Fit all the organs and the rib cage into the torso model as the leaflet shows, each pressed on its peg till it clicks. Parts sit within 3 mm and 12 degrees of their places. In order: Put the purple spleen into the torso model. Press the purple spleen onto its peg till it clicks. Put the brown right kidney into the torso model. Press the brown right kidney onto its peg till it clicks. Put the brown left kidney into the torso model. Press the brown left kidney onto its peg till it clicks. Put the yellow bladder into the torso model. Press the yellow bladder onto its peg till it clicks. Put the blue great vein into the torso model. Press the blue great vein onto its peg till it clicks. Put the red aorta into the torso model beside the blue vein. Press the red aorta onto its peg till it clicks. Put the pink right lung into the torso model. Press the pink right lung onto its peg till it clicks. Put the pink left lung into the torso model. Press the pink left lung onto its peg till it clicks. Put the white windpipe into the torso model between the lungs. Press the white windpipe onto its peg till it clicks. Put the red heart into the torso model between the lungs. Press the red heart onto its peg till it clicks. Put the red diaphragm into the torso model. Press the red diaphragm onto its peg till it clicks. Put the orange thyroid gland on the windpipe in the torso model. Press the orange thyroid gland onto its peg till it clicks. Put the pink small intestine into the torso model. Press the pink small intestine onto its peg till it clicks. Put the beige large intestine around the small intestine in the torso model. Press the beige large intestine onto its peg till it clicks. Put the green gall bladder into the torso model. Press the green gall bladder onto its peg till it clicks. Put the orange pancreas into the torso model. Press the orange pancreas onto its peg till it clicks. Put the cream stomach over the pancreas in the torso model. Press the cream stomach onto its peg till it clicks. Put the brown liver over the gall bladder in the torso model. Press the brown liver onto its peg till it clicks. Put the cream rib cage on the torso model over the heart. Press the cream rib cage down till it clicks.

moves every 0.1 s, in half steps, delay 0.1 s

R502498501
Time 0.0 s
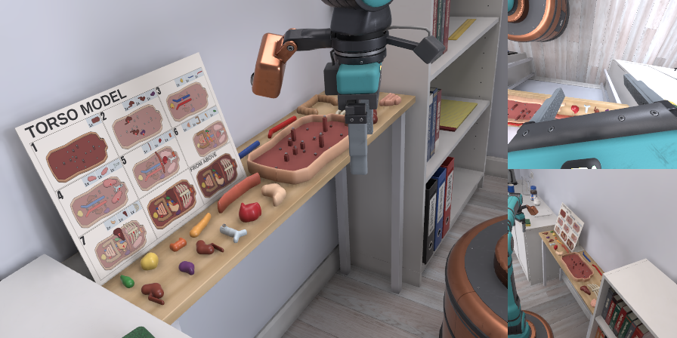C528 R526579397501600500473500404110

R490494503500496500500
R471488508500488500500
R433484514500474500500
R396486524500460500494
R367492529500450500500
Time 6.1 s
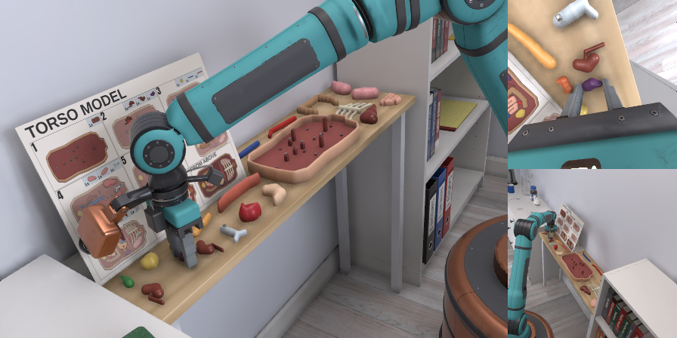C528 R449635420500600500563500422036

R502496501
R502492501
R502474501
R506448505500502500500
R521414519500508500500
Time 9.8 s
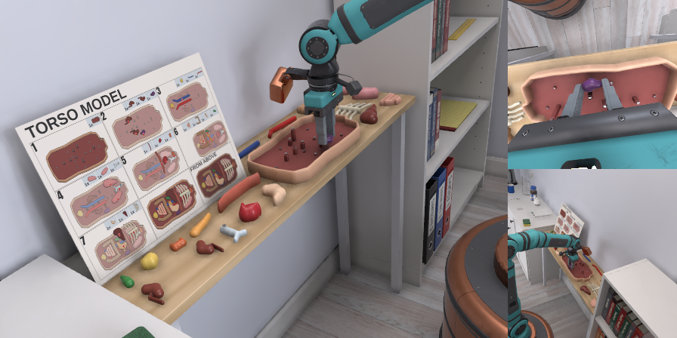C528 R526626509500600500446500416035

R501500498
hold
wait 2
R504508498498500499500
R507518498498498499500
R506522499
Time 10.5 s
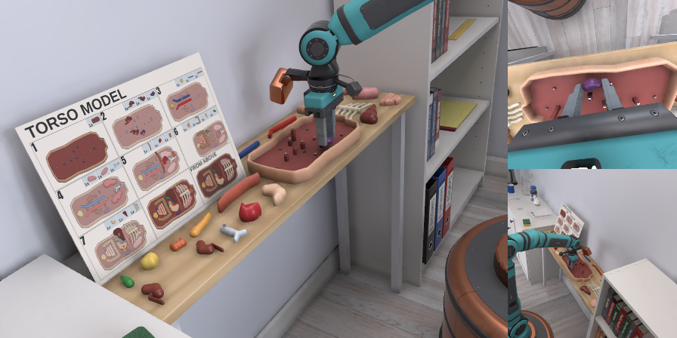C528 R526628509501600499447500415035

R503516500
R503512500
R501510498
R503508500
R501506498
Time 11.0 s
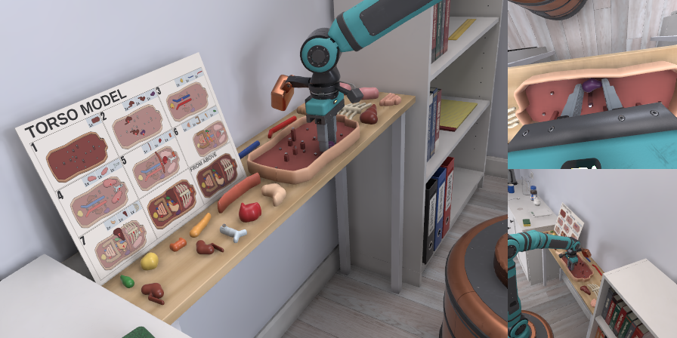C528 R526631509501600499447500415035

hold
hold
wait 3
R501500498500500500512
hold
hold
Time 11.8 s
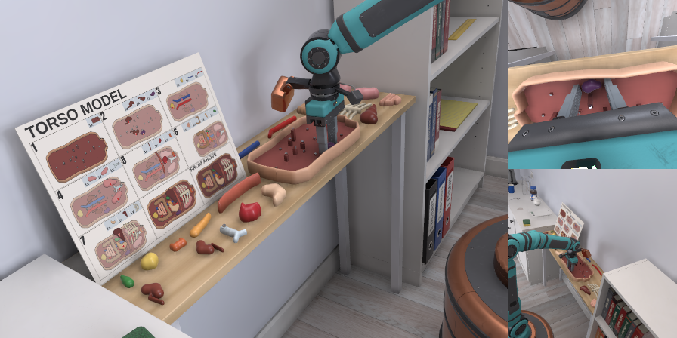C528 R526632509501600499447500415047

hold
R502492501
R502482501
R504472498
R508468496
R511474496502500501500
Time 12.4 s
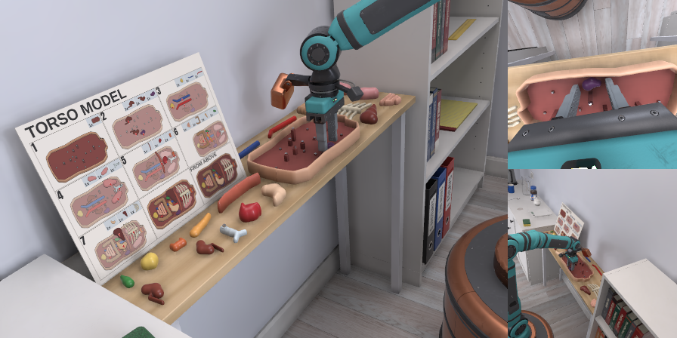C528 R527629509501600499447500415047

hold
hold
hold
R501498498500500500460
R501498498500500500460
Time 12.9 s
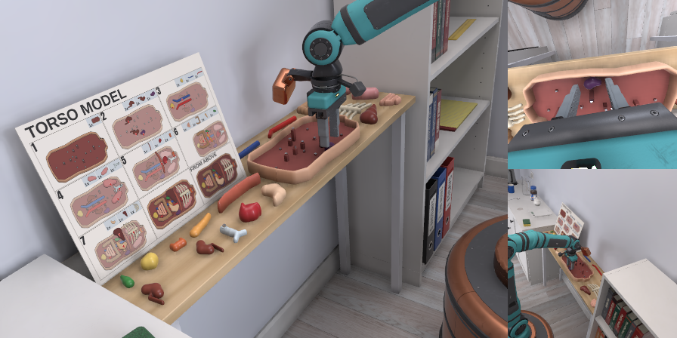C528 R528627509500600500447500415043

R501496498500500500468
hold
R502498501
R503506500
R503514500
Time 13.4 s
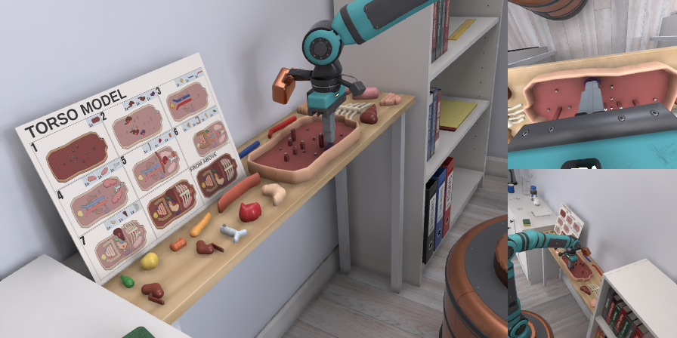C528 R528627509500600500447500415000

R501520498
R500524500
R500524500
R500532500
R500534500
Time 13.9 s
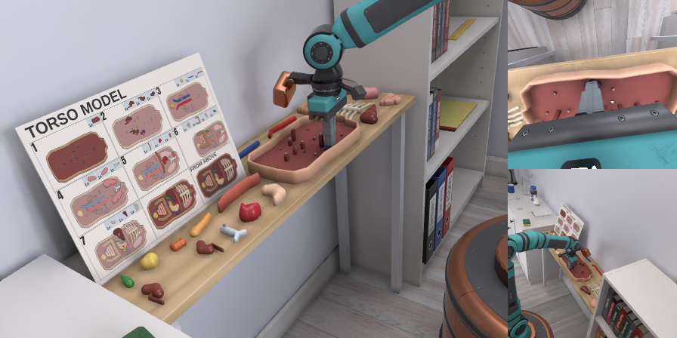C528 R528629508500600500447500415000

hold
hold
R500516500
R501504498
R501500498
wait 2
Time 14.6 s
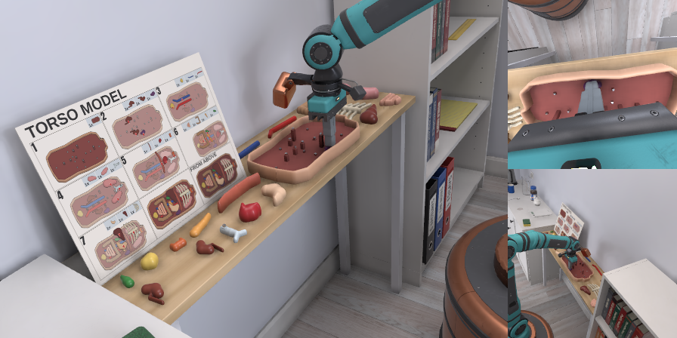C528 R528629508501600500447500415000

hold
R500476497499498502500
R496452492499492502500
R480426474500470500500
R464418452500444500500
R444436435500422500500
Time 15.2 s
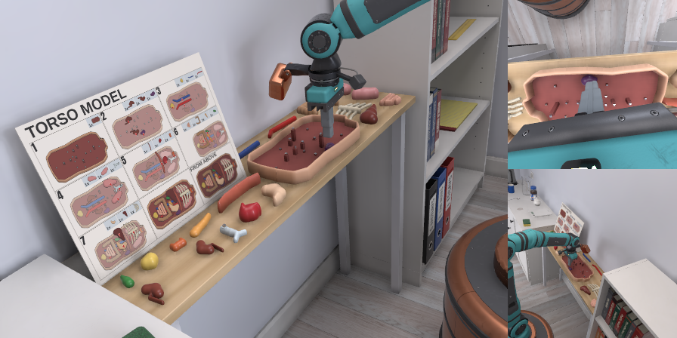C528 R526621506500600500456500410000

R437460424500414500510
R434484422500410500508
R434494419500408500507
R435498420499406502500
R435498420499406502513
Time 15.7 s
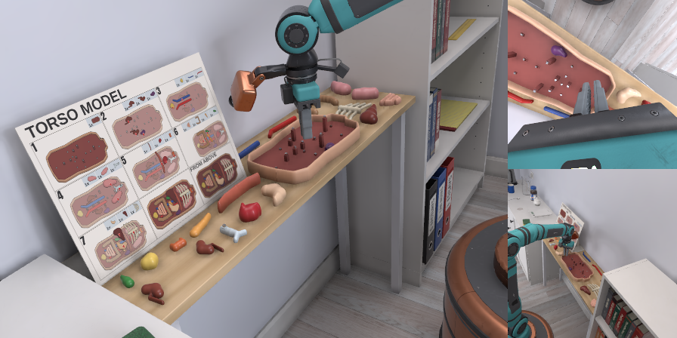C528 R512614490501600501521501402013

R435498420499408502500
R435498420498408499508
R435500420498408499500
R434500422498408499508
R433500420499408502500
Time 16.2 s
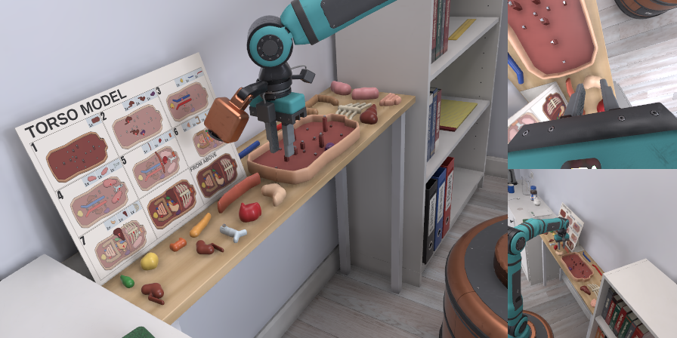C528 R497614472501600500580500440037

R434498422499408502507
R435498420499408502500
R435498420500408500500
R435498420500408500500
R436498423500408500500
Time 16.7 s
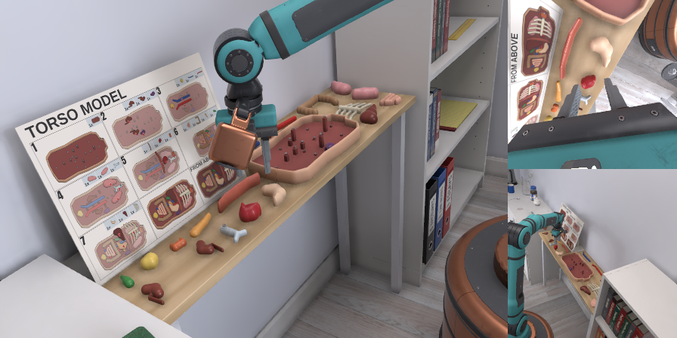C528 R482614455500600501600500507044

R436498423498408499500
R436498423498408499500
R434504422500408500500
R436514423500410500500
R441540429500416500500
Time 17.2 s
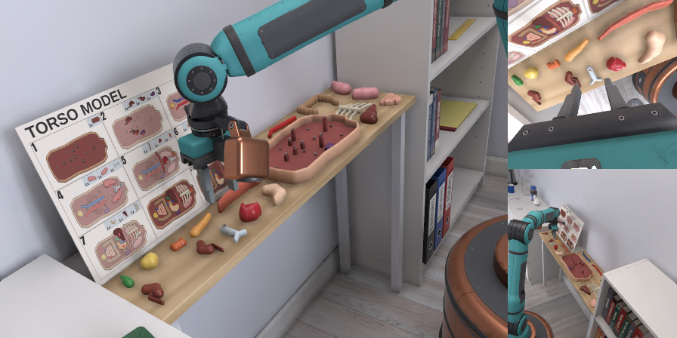C528 R466615435500600500566499575044

R449564438500426500500
R464574458499448502500
R483566477499472502500
R496544492499490502500
R500526497
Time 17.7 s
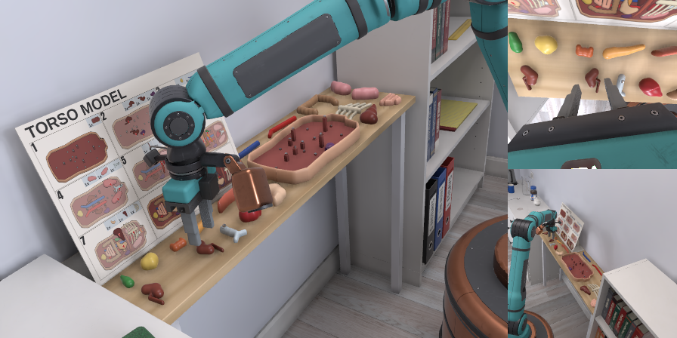C528 R458629427500600500535500594044

R500510500
R502504501500500500500
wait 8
R503496502
hold
hold
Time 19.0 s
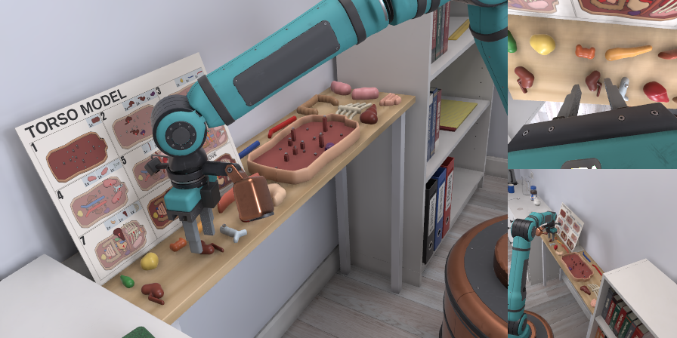C528 R458631426500600500535500594044

R502496501
hold
R502498501500500500495
R502508504
R501520506
R501522506
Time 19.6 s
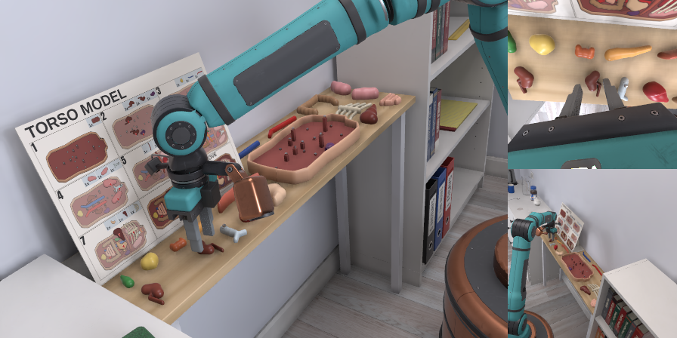C528 R458632427500600500535500594039

R500518503
hold
hold
hold
hold
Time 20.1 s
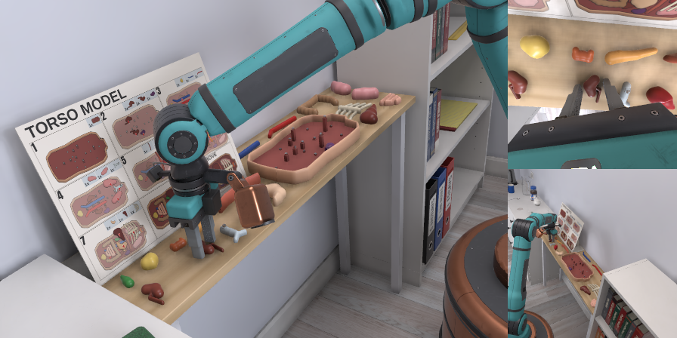C528 R458635427500600500535500594039

R502496501500500500497
R502498501500500500496
hold
R503498502500500500497
hold
R502496501499500502497
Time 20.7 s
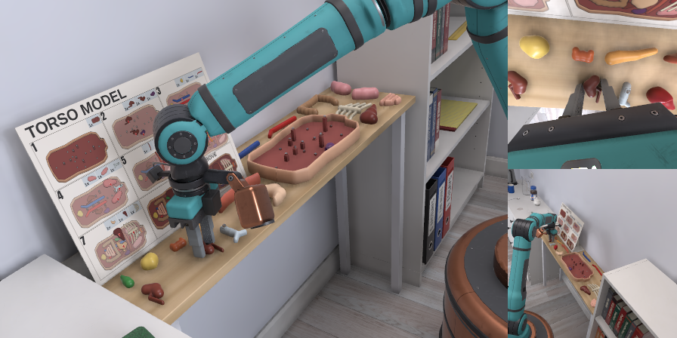C528 R458636427500600500535500594032

hold
R503496500500500500497
R503484502500502500500
R504464505
R512440524500512500500
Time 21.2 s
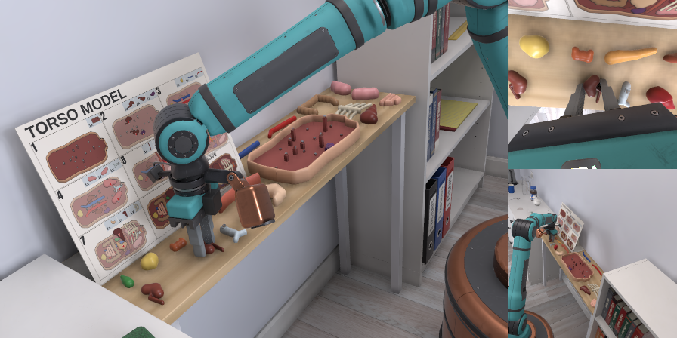C528 R458635427500600500535500594030

R527424556500526500500
R545430593500542500500
R557452622500556500500
R564478637500562500500
R566492644500566500500
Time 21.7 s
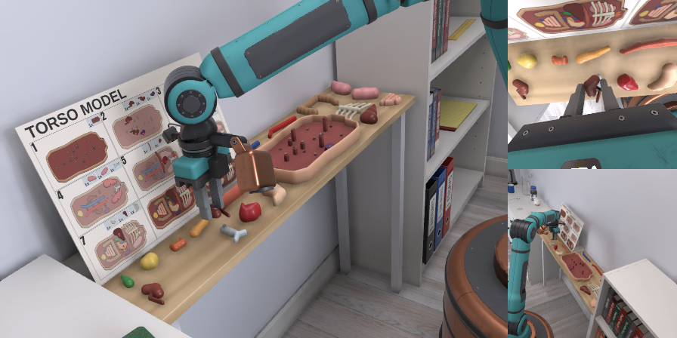C528 R464622441500600500554500584030

R567496645500568500500
R569496644500568500500
R569498644500568500500
R567498645500566500500
R567498645500566500500
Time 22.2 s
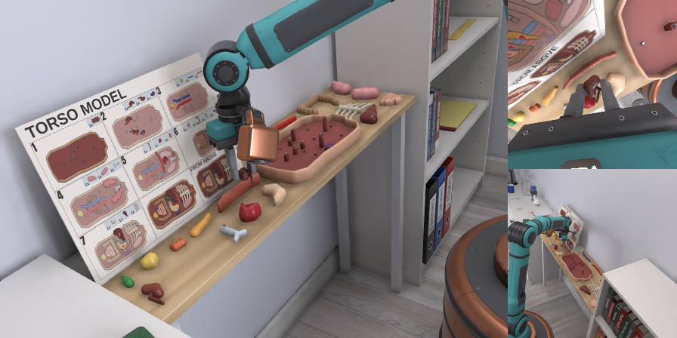C528 R480622475500600499591500541030

R566496644503566500500
R564500640503566500500
R562502633503562500500
R553510611500552500500
R539514580500538500500
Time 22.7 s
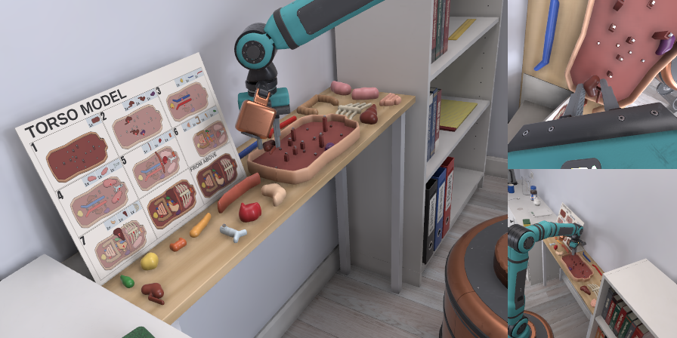C528 R493622503500600500600500497030

R523518548500522500500
R512516524503510500500
R506512512503504500500
hold
hold
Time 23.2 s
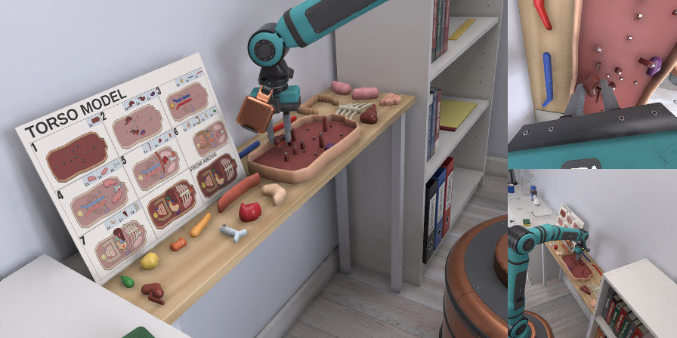C528 R498626515500600500598500479030

R501498498
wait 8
R501498498
hold
hold
hold
hold
hold
R503510502
R505520504499502502500
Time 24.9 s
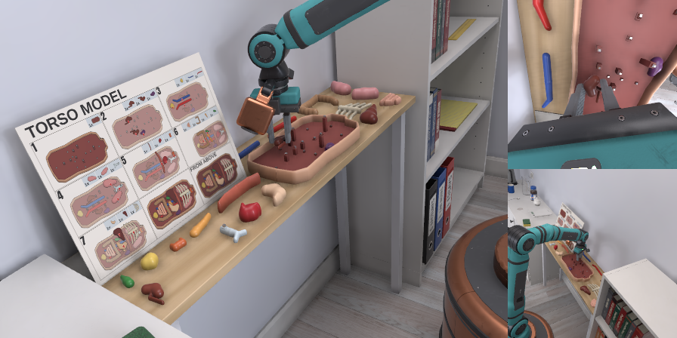C528 R498626515500600500598500479030

R505524504
R503516502
R502510501
R500510500
R501508498
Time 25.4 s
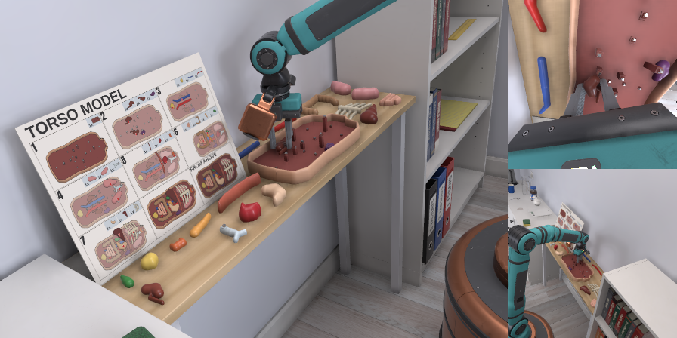C528 R499631515499600500598500478030

R501506498
hold
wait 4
R503500500500500500505
hold
hold
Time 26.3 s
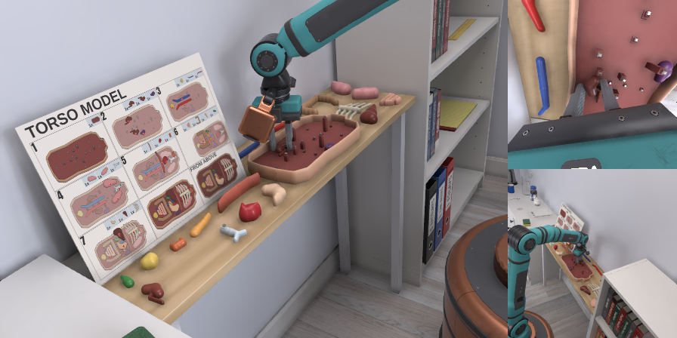C528 R499632515500600500598500478029

hold
R500492500
R500482500
R499472502
R498468506
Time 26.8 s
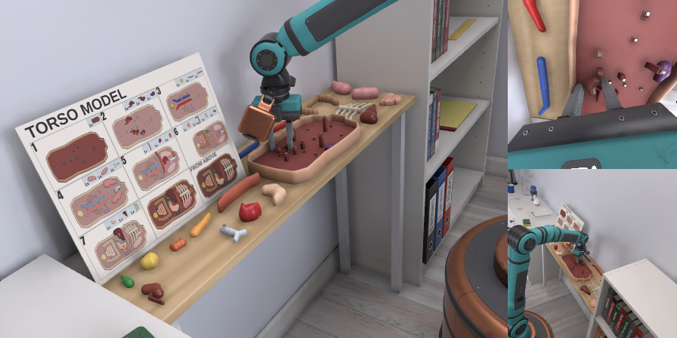C528 R498630515500600500598500478035

R497474508
hold
R499492502
hold
R501498498501500498466
